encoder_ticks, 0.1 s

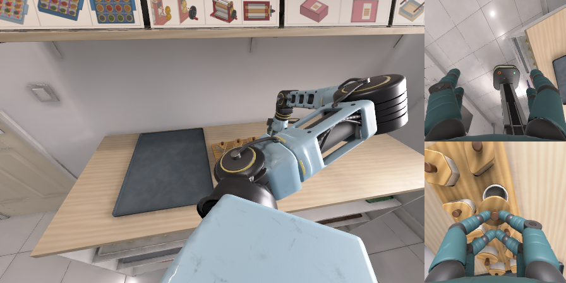R joints 64 145 -102 88 -65 65 11, -26 -683 106, 0 0 -100, -24 97 0, 10, tips 18 -14 131, 19 12 131, -19 6 129, -19 -6 129. L joints 120 31 -106 70 -66 98 -53, 545 190 312, 0 0 -100, 0 -100 0, 112, tips 19 66 131, 19 -66 131, -19 -66 131, -19 66 131. Torso joints 731. Base. Head -70 42. Camera 80 -81 578, 25 -70 -67, -94 -34 0
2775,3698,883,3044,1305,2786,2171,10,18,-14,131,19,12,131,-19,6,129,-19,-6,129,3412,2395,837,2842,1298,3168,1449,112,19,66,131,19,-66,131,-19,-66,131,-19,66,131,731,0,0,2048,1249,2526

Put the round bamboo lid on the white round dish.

2779,3697,877,3039,1304,2784,2166,0,18,-3,127,19,-6,122,-19,-4,125,-19,4,124,3412,2395,837,2841,1298,3168,1449,112,19,66,131,19,-66,131,-19,-66,131,-19,66,131,731,0,0,2048,1250,2526
